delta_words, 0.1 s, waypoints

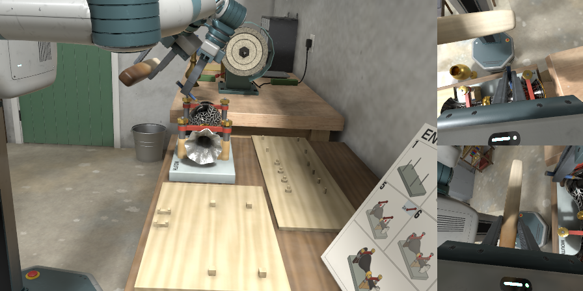R -181 168 1081, -57 68 45, 74 67 -7, 40. L -85 252 1225, -47 88 4, 9 0 100, 9. Base. Camera 1237, 2 33 94, 100 -5 0

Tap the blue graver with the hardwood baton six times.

R left 2 up 1 tipaway 0 close 39 L left 1 up 1 tipaway 0 close 9 B500500500
